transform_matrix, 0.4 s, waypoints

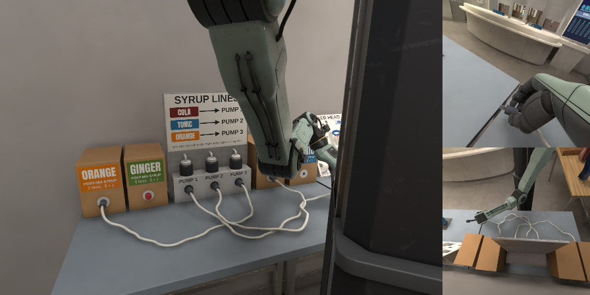R -122 -600 66, -16 -25 -95, -80 60 -2, 14, tips 19 40 148, 31 74 150, 8 74 149, -13 52 67. Base. Camera -39 344 438, 37 -89 -26, -92 -38 -1
matrix: -0.574 -0.803 -0.161 -0.122 -0.762 0.596 -0.254 -0.600 0.300 -0.024 -0.954 0.066; gripper: 0.014; thumb: 0.019 0.040 0.148; index: 0.031 0.074 0.150; middle: 0.008 0.074 0.149; ring: -0.013 0.052 0.067
base: 0.000 0.000 0.000

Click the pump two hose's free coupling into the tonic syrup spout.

matrix: -0.324 -0.938 -0.121 -0.102 -0.897 0.345 -0.277 -0.610 0.301 0.019 -0.953 0.075; gripper: 0.000; thumb: 0.022 0.060 0.142; index: 0.029 0.062 0.146; middle: 0.008 0.066 0.146
